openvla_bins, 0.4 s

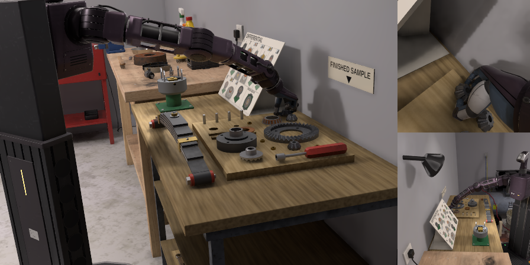R 313 -60 1725, 7 95 31, 93 -18 33, 21, tips 13 15 91, 14 60 91, 5 37 56, -8 34 51, -18 34 46. Base. Camera 514, -7 -95 -31

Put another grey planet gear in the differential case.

118 127 123 128 111 122 18 128 129 128 128 128 128 128 129 126 128 128 127 128 128 126 128 128 128
